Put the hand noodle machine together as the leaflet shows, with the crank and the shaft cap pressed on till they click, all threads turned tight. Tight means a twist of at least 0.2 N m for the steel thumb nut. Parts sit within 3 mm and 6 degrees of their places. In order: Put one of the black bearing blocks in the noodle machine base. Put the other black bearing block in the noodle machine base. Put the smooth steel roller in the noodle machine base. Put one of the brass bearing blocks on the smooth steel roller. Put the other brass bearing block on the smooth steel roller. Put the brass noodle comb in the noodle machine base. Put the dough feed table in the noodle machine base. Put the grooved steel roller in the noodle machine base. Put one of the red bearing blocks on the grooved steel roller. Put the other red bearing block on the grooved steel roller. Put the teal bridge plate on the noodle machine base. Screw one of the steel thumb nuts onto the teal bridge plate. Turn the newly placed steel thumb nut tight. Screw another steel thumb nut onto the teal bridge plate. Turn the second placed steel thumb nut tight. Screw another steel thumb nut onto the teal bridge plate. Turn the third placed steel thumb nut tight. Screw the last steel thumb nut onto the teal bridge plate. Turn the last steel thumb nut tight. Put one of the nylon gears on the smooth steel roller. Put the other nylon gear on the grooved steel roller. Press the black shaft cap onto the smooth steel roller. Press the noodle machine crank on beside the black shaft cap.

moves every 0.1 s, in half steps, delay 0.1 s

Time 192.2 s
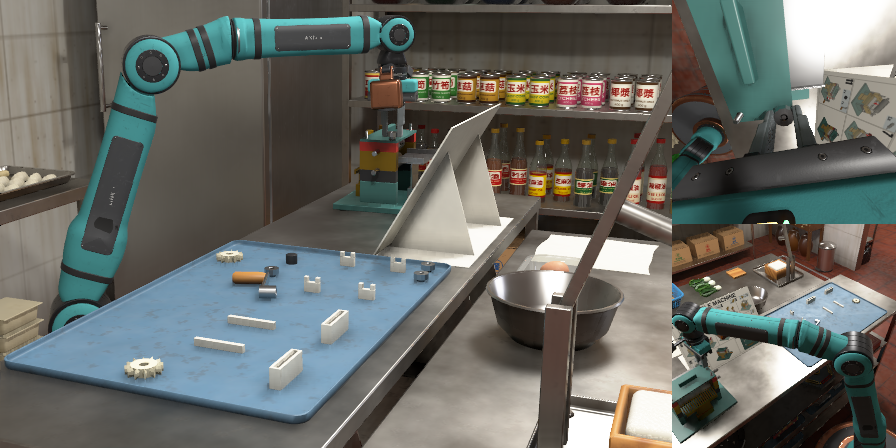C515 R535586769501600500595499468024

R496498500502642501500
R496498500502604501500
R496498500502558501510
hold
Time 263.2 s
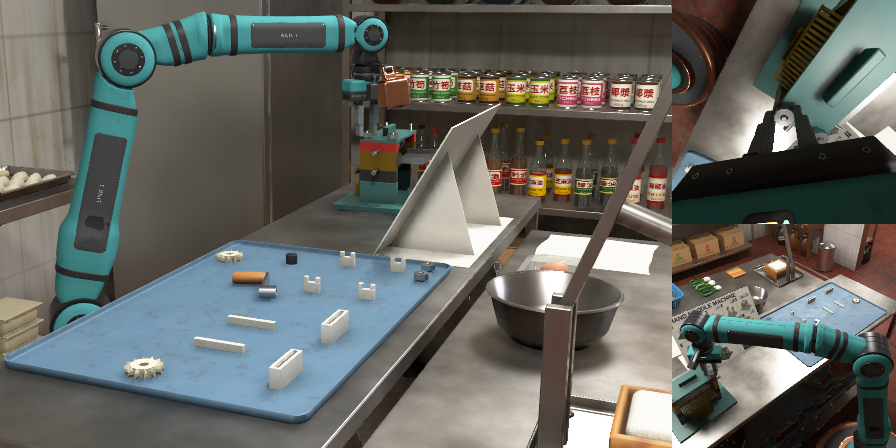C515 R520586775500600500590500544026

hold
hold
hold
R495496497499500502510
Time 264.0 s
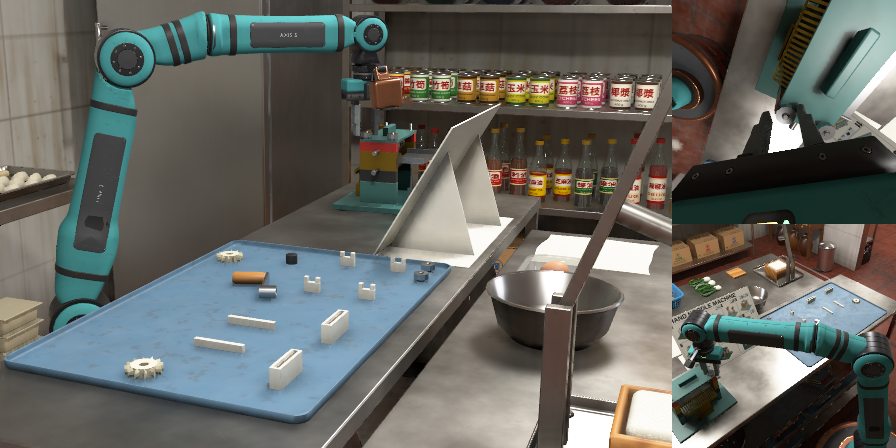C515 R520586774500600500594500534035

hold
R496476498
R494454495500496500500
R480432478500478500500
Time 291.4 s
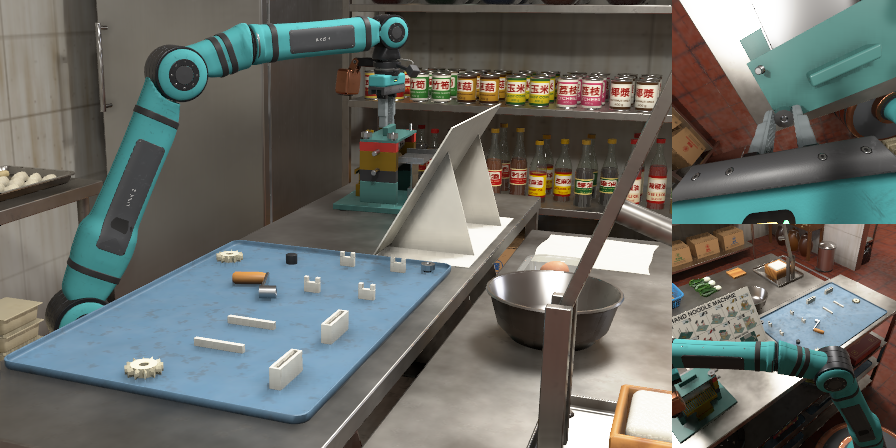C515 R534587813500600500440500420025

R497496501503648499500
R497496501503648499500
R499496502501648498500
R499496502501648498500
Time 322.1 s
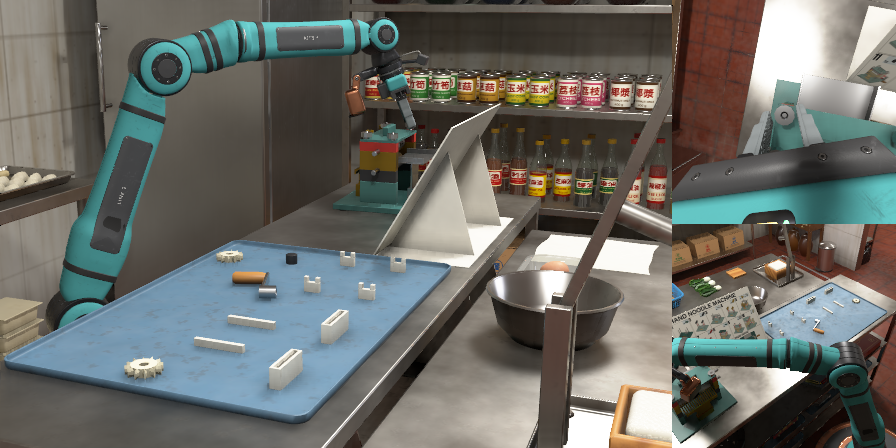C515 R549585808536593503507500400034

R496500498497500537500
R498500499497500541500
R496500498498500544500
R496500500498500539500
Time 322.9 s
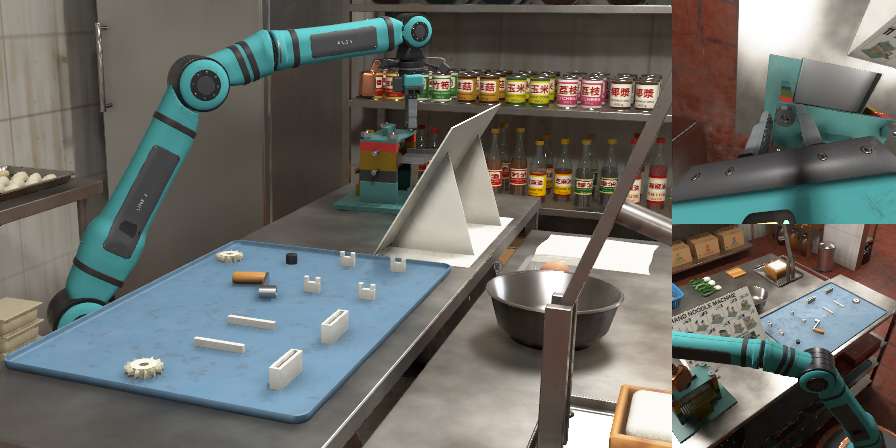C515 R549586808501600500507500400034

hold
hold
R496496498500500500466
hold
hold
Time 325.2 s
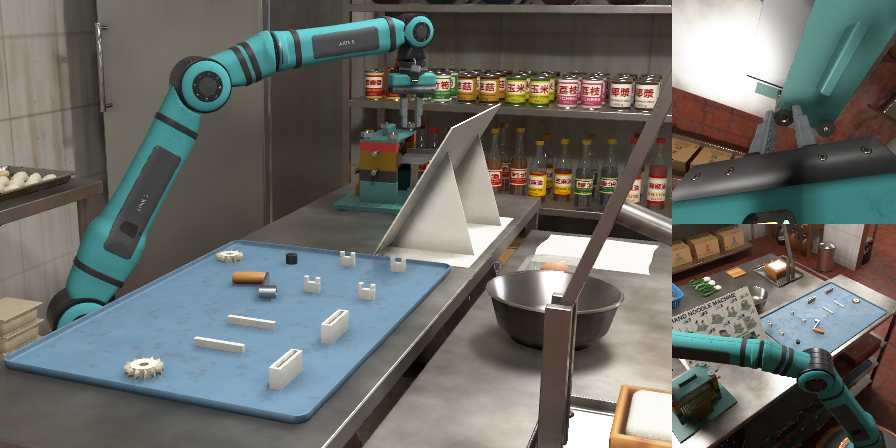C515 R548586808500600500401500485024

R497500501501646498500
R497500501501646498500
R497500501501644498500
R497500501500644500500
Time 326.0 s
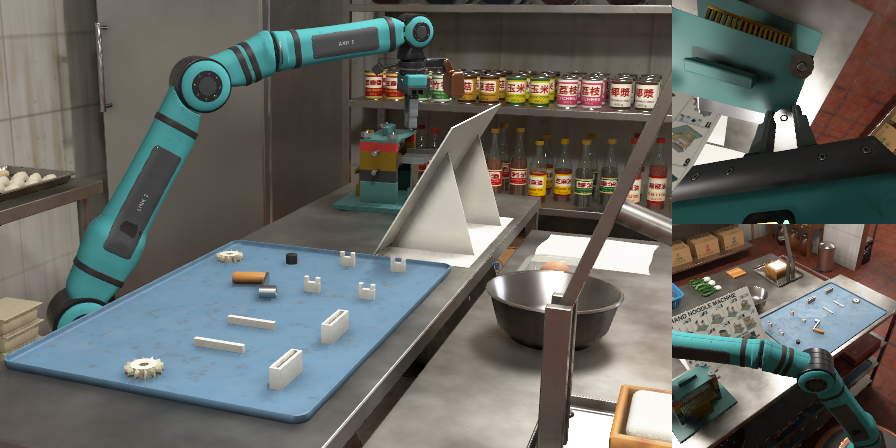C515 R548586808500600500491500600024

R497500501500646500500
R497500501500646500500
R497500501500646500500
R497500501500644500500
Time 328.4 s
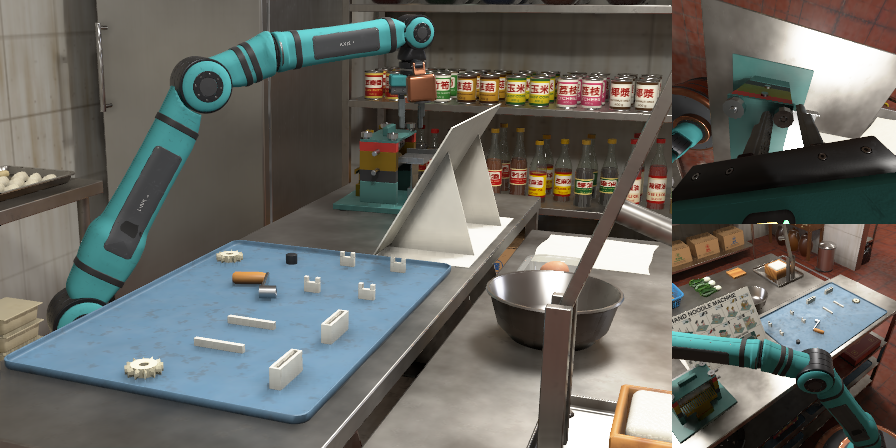C515 R549586808500600500598500519034

R496496498500352500500
R498496499500352500500
R498496499500352500500
R496496498501352498500
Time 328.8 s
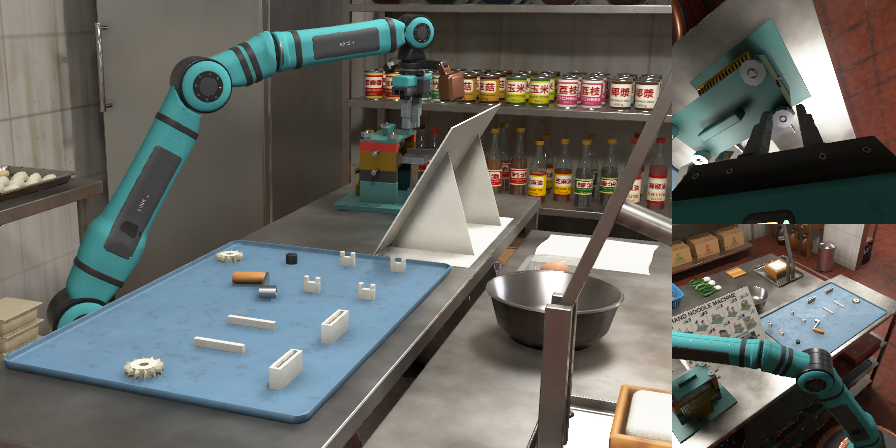C515 R549586808500600500552500586034

R496496498501352498500
R496496498501352498500
R498496499500354500500
R498498499500354500500
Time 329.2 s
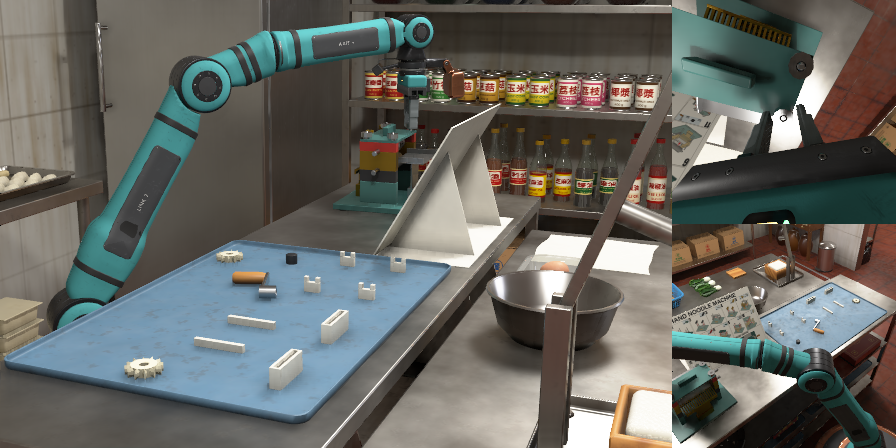C515 R548586808500600500471500596034

R498498499500352500500
R496496498500352500500
R496496498500352500500
R496496498500352500500
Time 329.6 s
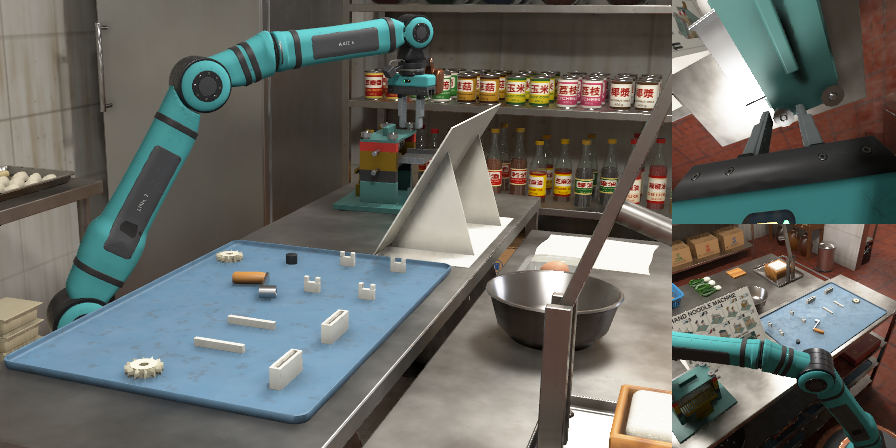C515 R549586808500600500410501543034

R498498499500352500500
R498496499500352500500
R498496499499352502500
R498496499499352502500
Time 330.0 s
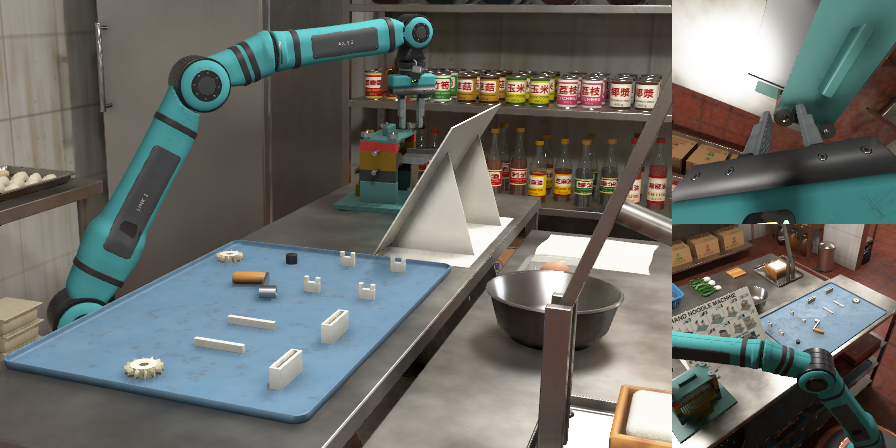C515 R549586808501600500408501462034

R497498501499352502500
R496498500500352500500
R496496500500352500500
R496496498500360500500
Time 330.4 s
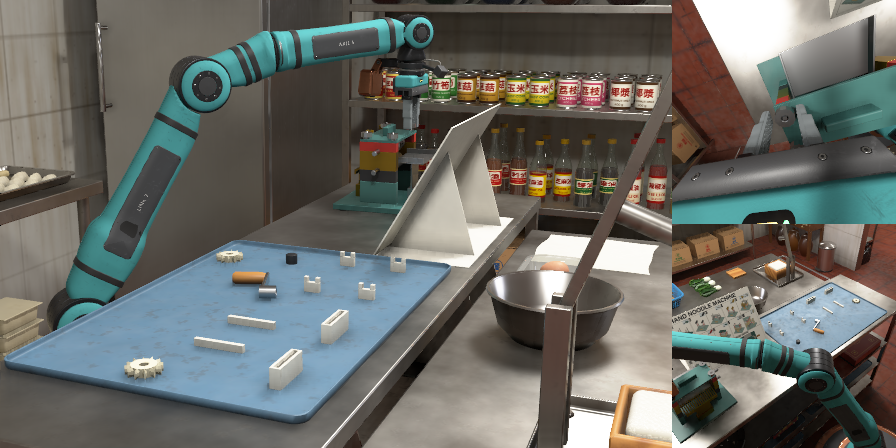C515 R549586808500600500467500406034

R498496499500400500500
R498498499500444500500
hold
R496496498498494499466
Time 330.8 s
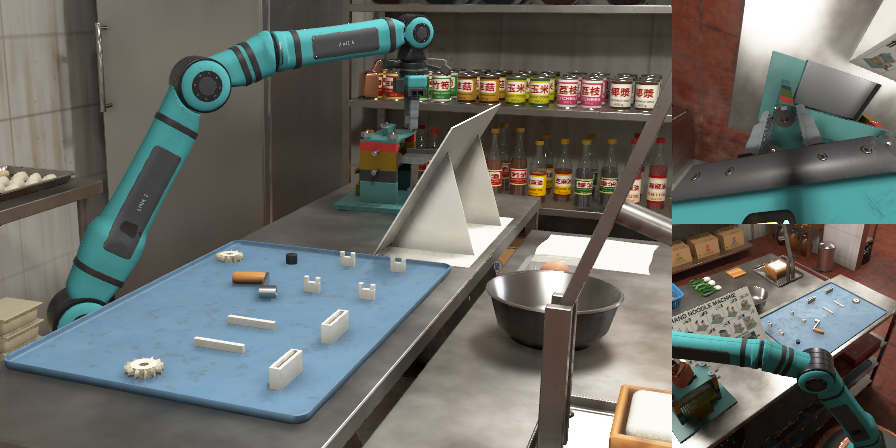C515 R549586808500600500520500402034

hold
hold
R497496501500500500500
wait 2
R497496501500546500500
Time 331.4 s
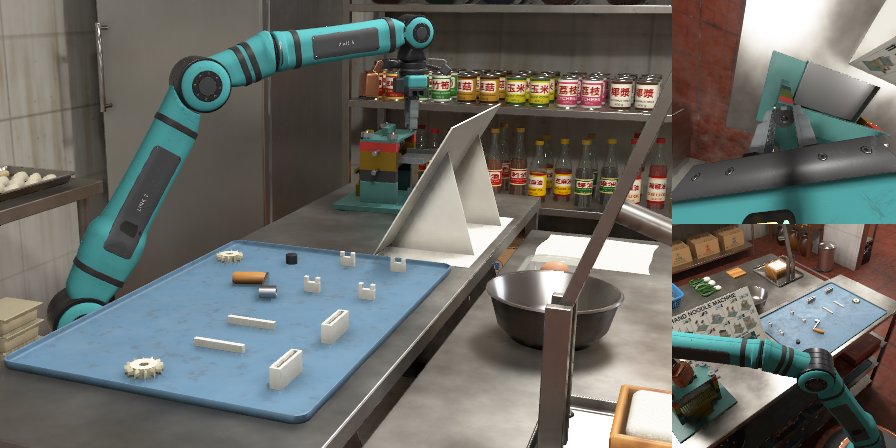C515 R549586808500600500521500402026

R497496501500592500500
R497496501500630500500
R497496501500644500500
R497496501500648500500
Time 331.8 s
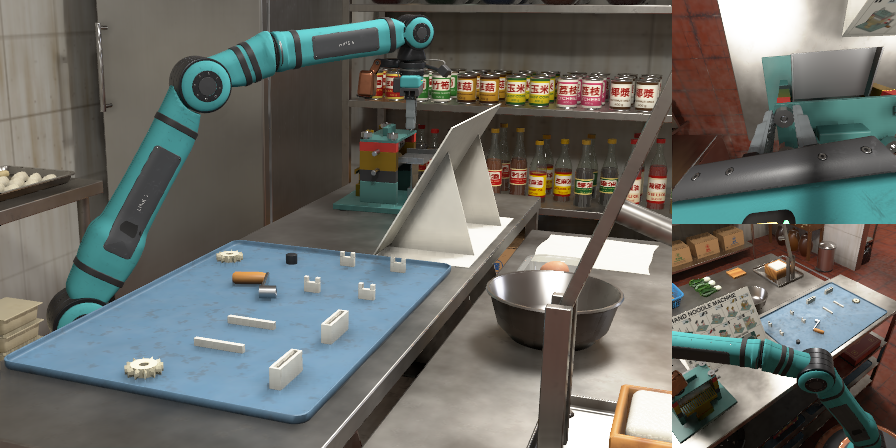C515 R549586808500600500473500404026

R497496501500648500500
R497496501501648498500
R497496501501650498500
R497496501501650498500
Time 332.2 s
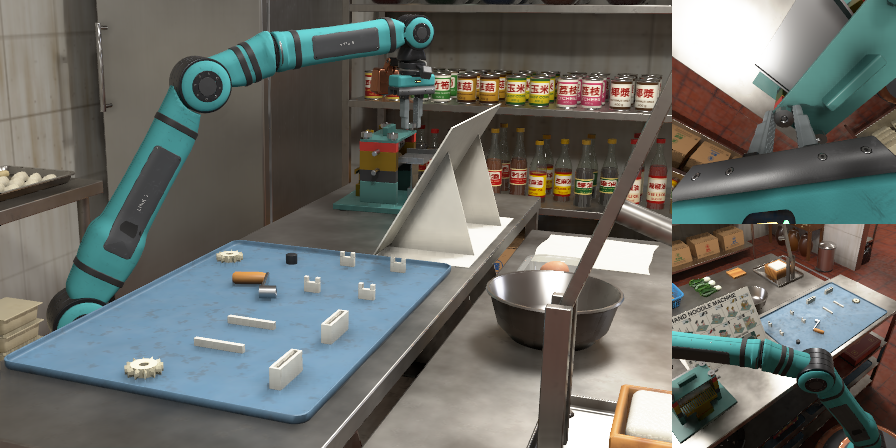C515 R549586808500600500411500455026

R497496501501650498500
R497496501501650498500
R497496501501650498500
R499496502501650498500
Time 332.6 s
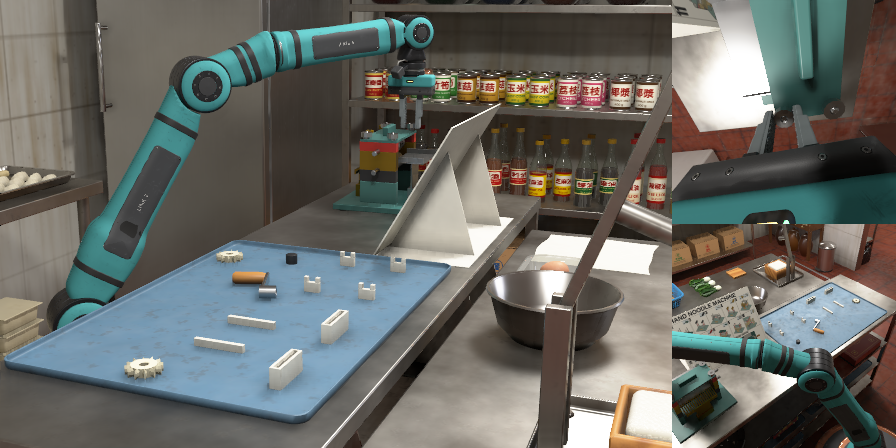C515 R548587808500600500407500537026

R499496502501648498500
R499496502501648498500
R499496502501650498500
R499494502501650498500
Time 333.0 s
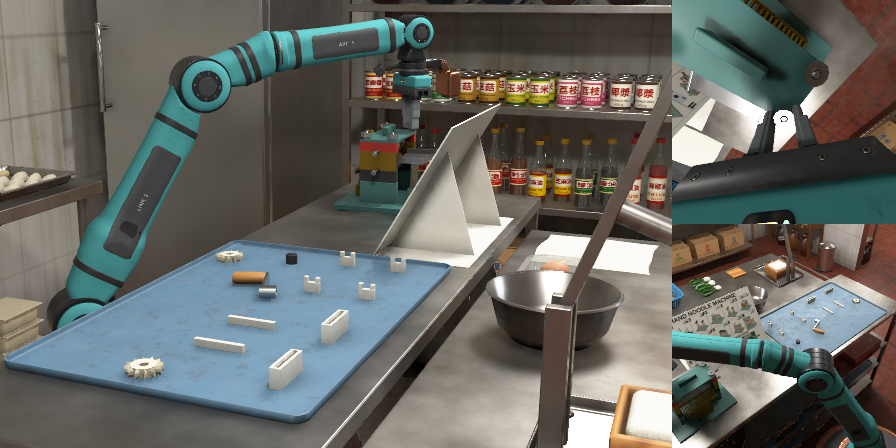C515 R548587808500600500464500593026

R499494502501650498500
R499494502500650500500
R499494502500650500500
R500494500500650500500
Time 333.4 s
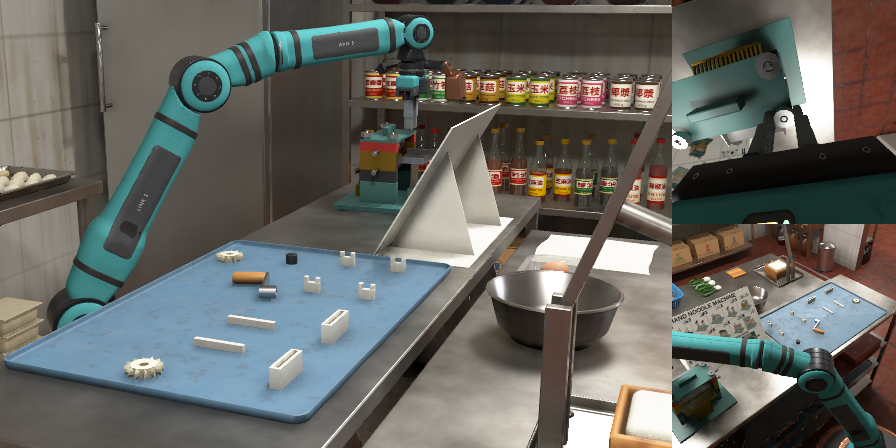C515 R548587808500600500546500589026

R498494499498648499500
R498494499498648499500
R498494499500650500500
R498494499500650500500
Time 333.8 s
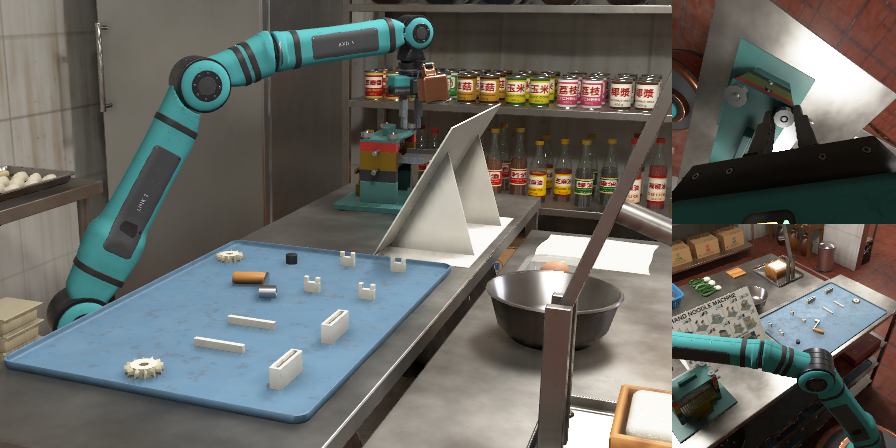C515 R548587808500600500596500526026

R498494499500650500500
R498494499500650500500
R497494501500642500500
R497494501500602500500
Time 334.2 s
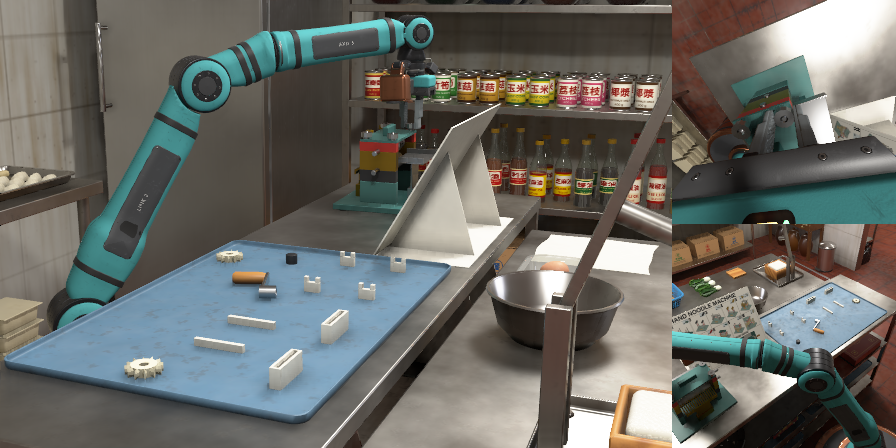C515 R549587808500600500584500446026

R497494501500558500510
R497494501500522500508
hold
hold
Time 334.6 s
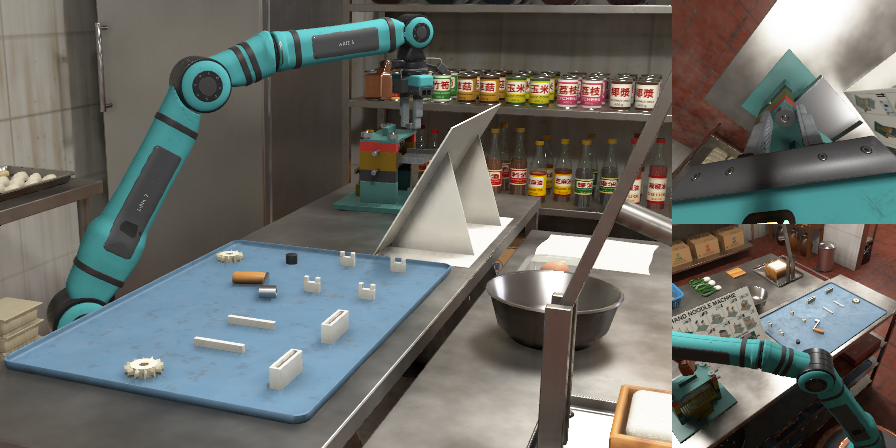C515 R549586808500600500560500420034

R496496498500492500500
R496496498500454500500
R496496498500410500500
R496496498500376500500
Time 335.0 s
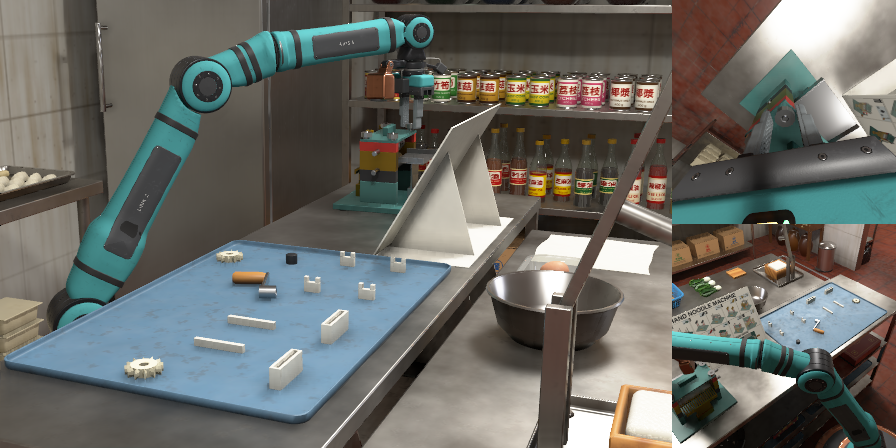C515 R549586808500600500570500429034

R496498498500360500500
R496498498500354500500
R498498499501352498500
R498496499501352498500
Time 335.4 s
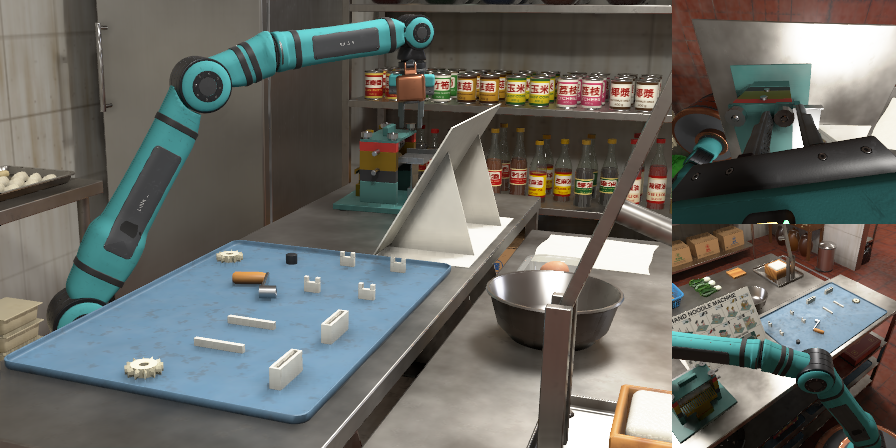C515 R548586808500600500600500498034

R498496499501352498500
R496496498500352500500
R496496498500352500500
R496496500500352500500
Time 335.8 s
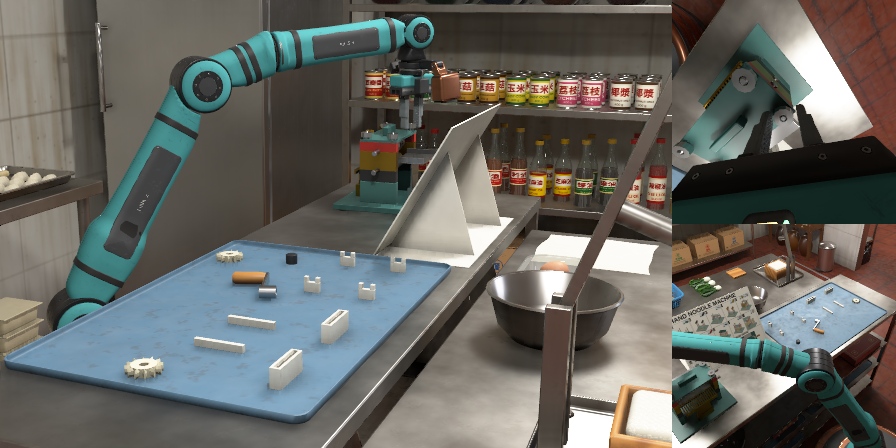C515 R549586808500600500568500573034

R496496500501352498500
R496496498501352498500
R498496499501352498500
R498496499500352500500
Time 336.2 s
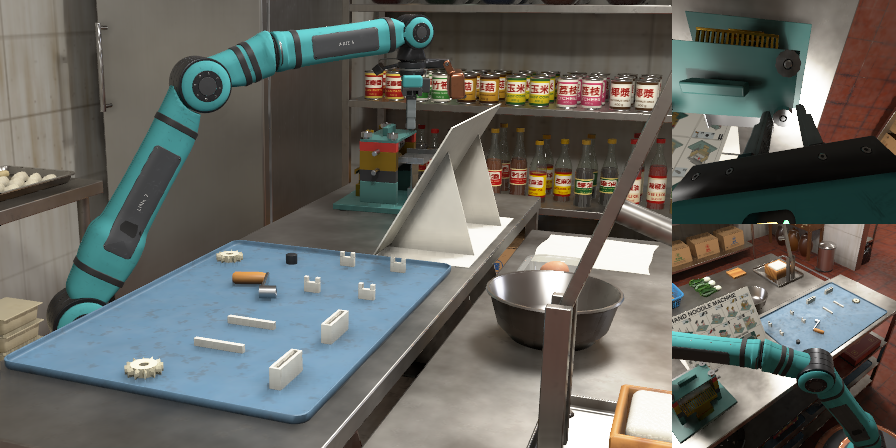C515 R548586808500600500492500600034

R498498499500352500500
R498498499500352500500
R496496498500352500500
R496496498500352500500
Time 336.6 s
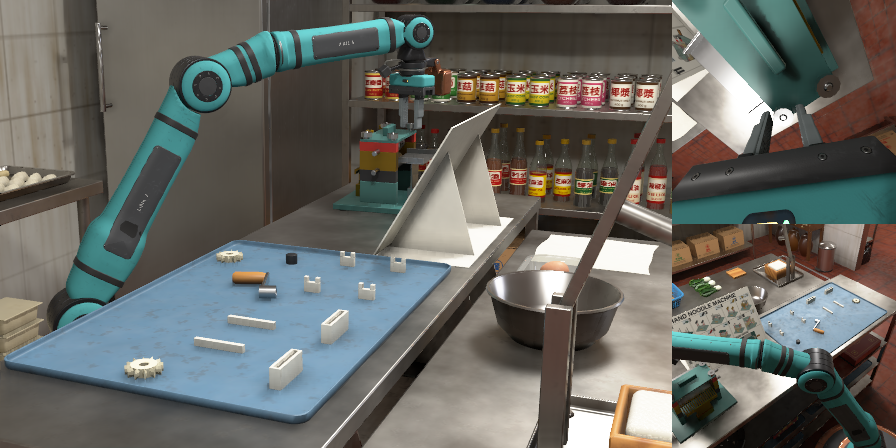C515 R549586808500600500420500561034

R496496498500352500500
R498496499500352500500
R498496499500352500500
R498498499499352502500
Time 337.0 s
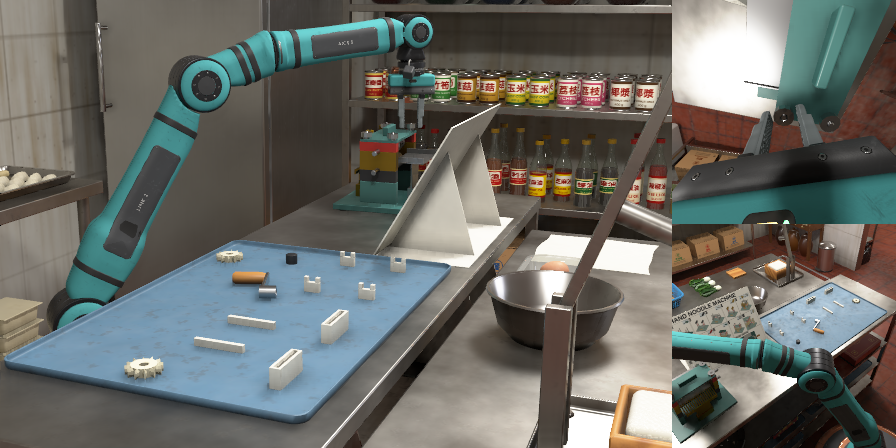C515 R548586808501600500402501481034

R498498499499352502500
R498498499499352502500
R498496499500354500500
R496496500500354500500
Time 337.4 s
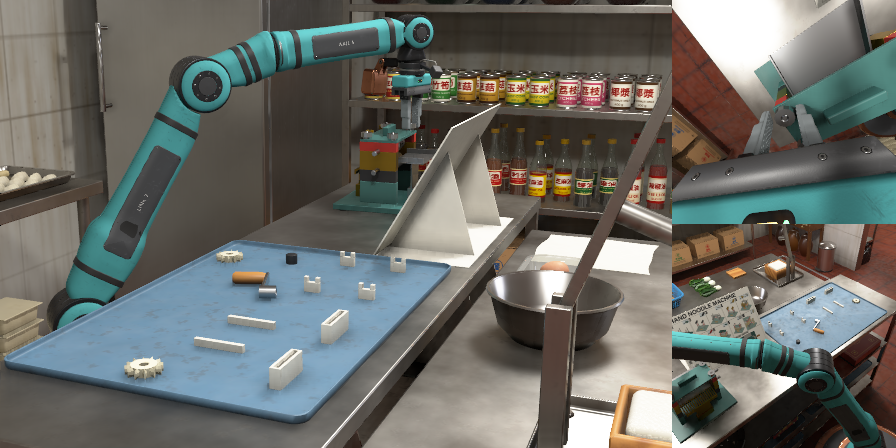C515 R549586808500600500448500415034

R496496500500360500500
R496496500500398500500
hold
R498496499498478499500
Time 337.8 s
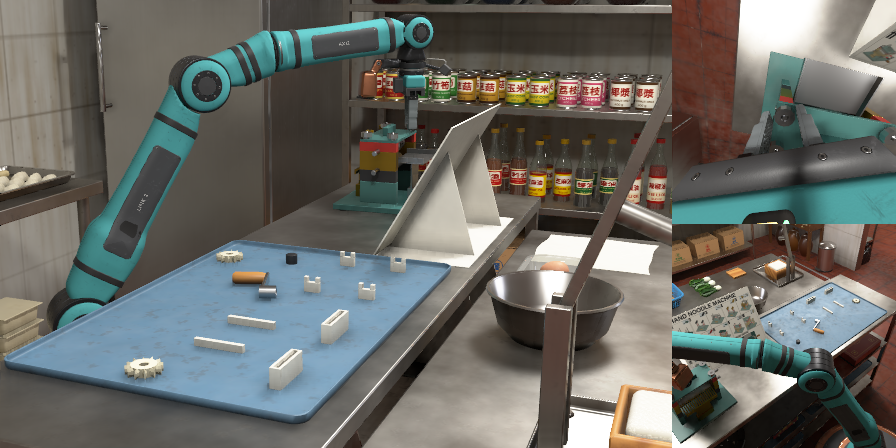C515 R548586808500600500516500401034

R498496499498494499466
hold
hold
hold
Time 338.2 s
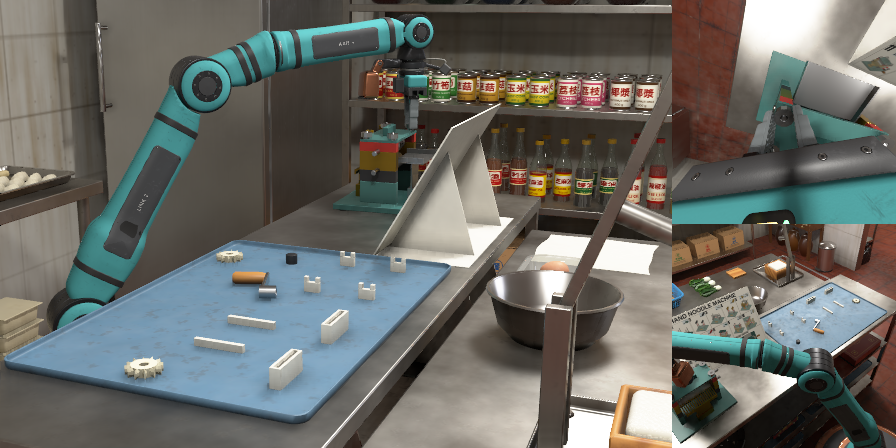C515 R549586808500600500521500402025

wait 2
R497498501500546500500
R497498501500592500500
R497498501500630500500
R497498501500644500500
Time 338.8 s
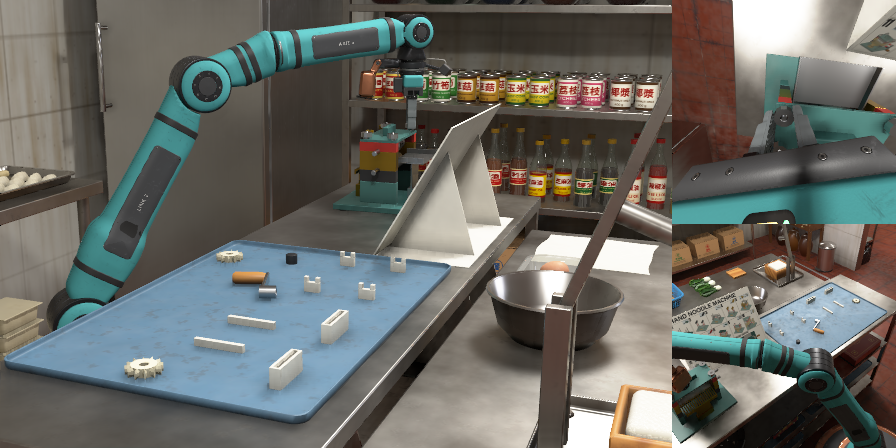C515 R549586808500600500492500400025

R497498501503648499500
R497498501503648499500
R497498501501650498500
R497496501501650498500
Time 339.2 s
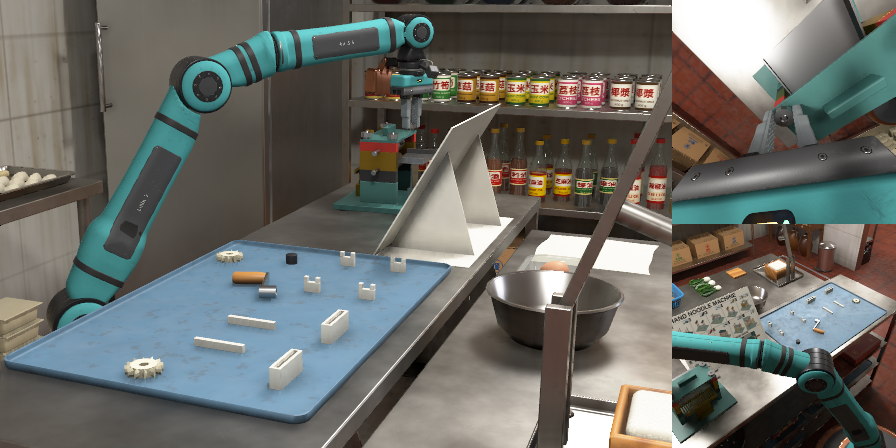C515 R549586808500600499422499438025

R497496501501650498500
R497496501501650498500
R497496501501650498500
R497496501501650498500
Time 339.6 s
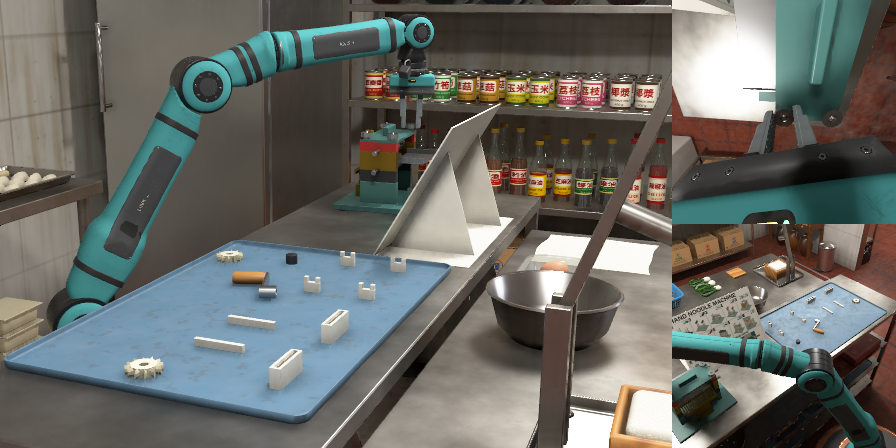C515 R548586808499600499401499516025

R499496502501650498500
R499496502501650498500
R499496502499650497500
R499496502499650497500
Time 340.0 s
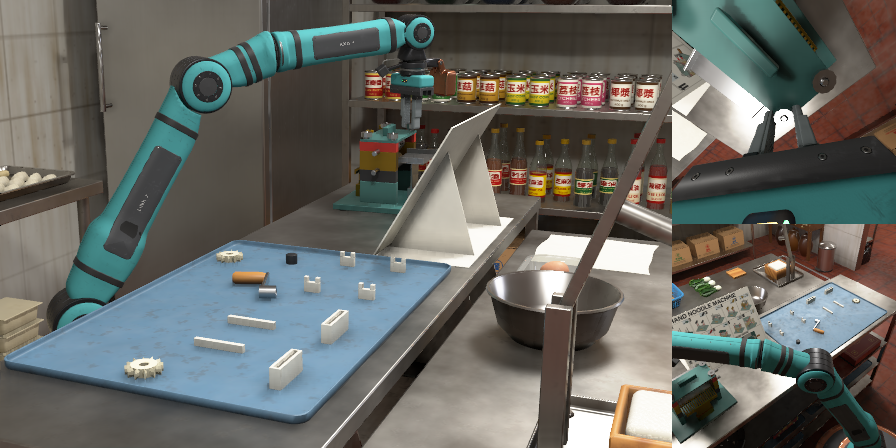C515 R548586808499600500446499584025

R499496502499650497500
R499496502499648497500
R499496502499648497500
R499496502499650497500
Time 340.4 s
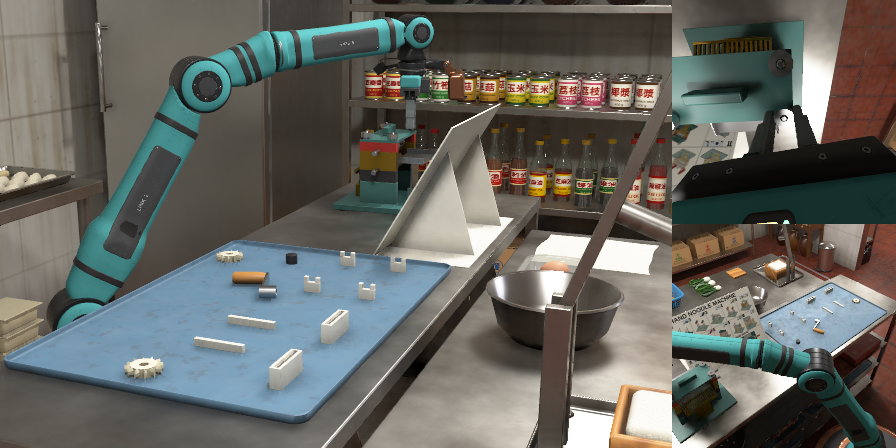C515 R548586808500600500526500597025

R497496501500650500500
R498496499500650500500
R498496499500650500500
R498496499500650500500
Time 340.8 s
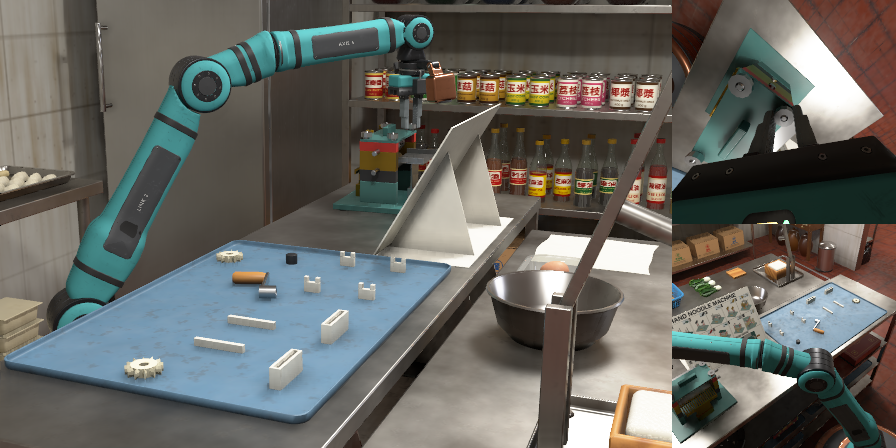C515 R548586808500600500589500546025

R498496499500650500500
R497496501500650500500
R497496501500650500500
R497496501500642500500
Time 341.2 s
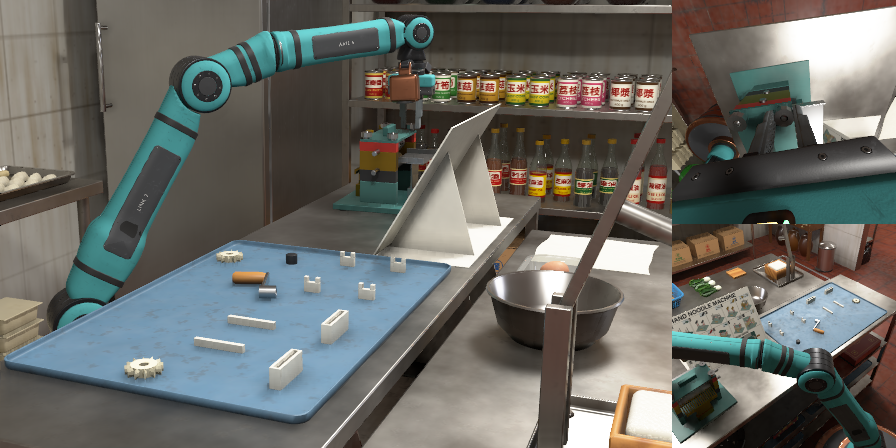C515 R548587808500600500593500464025

R497496501500604500500
R497496501500558500510
R497496501500524500509
hold
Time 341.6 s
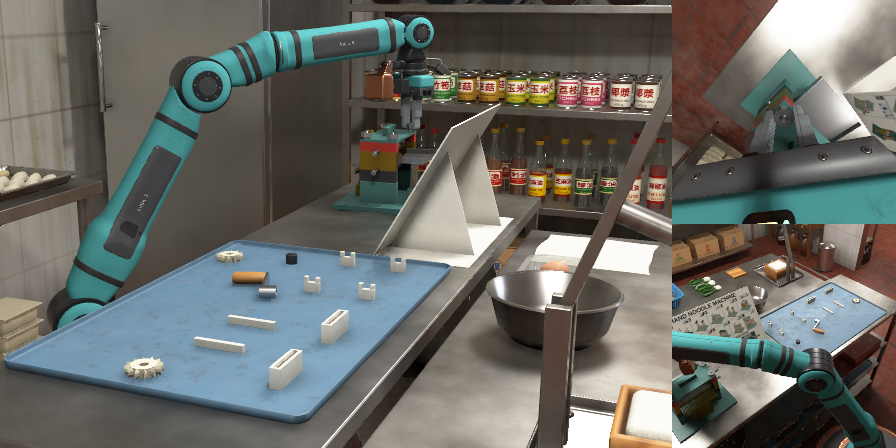C515 R549587808500600500562500421035

R496496498
R497496496501492498500
R496496498501454498500
R496496498500410500500
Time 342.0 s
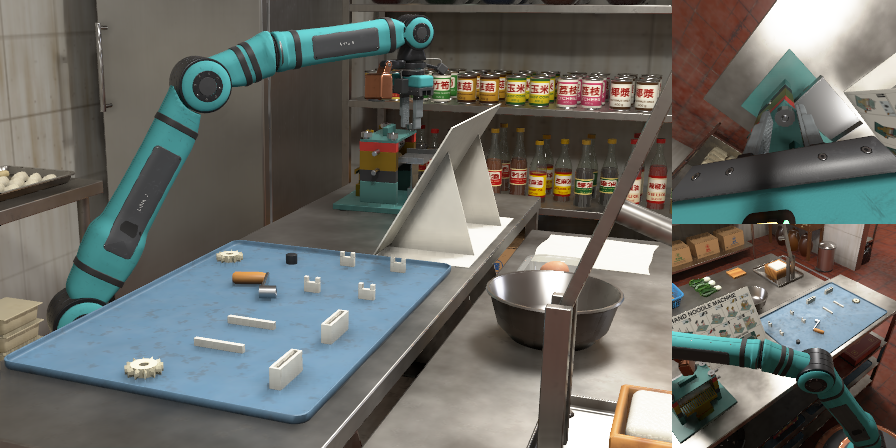C515 R549586808500600500562500422034

R498496499500376500500
R498496499500360500500
R498496499500354500500
R496496500498352499500
